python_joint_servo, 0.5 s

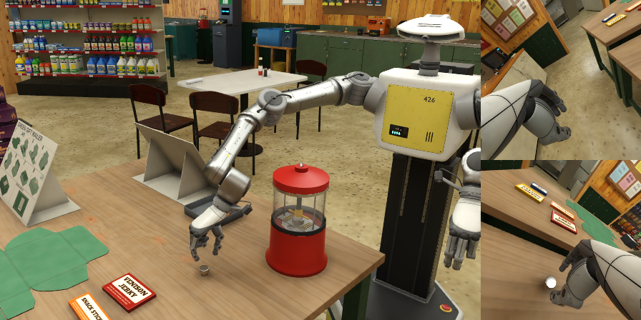R joints 80 43 -106 45 -98 39 -122, 830 -335 71, 0 0 -100, 91 -41 0, 27, tips 14 21 134, 16 81 136, 7 47 80, -11 43 71. L joints 82 76 -100 131 39 -64 101, 600 275 204, 0 0 -100, -99 -17 0, 30, tips 15 -27 134, 25 -73 135, 7 -74 135, -11 -44 71. Torso joints 681. Base. Camera 1569 411 794, -72 -59 -37, -64 77 0
right.servo_j([1.396, 0.749, -1.848, 0.778, -1.719, 0.675, -2.122])
right.gripper.move(0.027)
right.move_thumb(0.014, 0.021, 0.134)
right.move_index(0.016, 0.081, 0.136)
right.move_middle(0.007, 0.047, 0.080)
right.move_ring(-0.011, 0.043, 0.071)
left.servo_j([1.428, 1.333, -1.750, 2.286, 0.680, -1.121, 1.755])
left.gripper.move(0.030)
left.move_thumb(0.015, -0.027, 0.134)
left.move_index(0.025, -0.073, 0.135)
left.move_middle(0.007, -0.074, 0.135)
left.move_ring(-0.011, -0.044, 0.071)
torso.move(0.681)
base.move(0.000, 0.000, 0.000)

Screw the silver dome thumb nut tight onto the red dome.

right.servo_j([1.337, 0.685, -1.820, 0.646, -1.683, 0.648, -2.198])
right.move_middle(0.006, 0.047, 0.080)
right.move_ring(-0.011, 0.043, 0.072)
left.servo_j([1.428, 1.333, -1.750, 2.285, 0.680, -1.121, 1.754])
left.move_index(0.026, -0.072, 0.135)
